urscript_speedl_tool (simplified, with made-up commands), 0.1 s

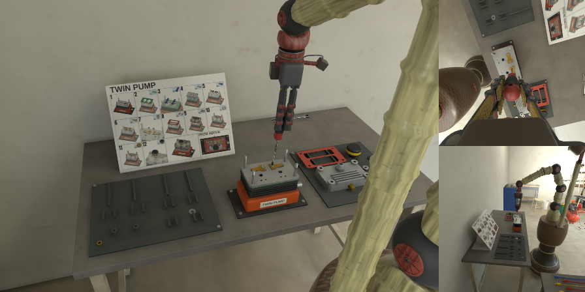R 175 497 814, -1 100 1, -1 -1 100, 31. Base. Camera 1582, 0 59 81, 100 0 0

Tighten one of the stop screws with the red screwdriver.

speedl(in_tool([-0.004, 0.022, 0.003, 0.00, -0.02, -2.17]), a=5)
rq_move(212)
set_base([0.000, 0.000, 0.00])
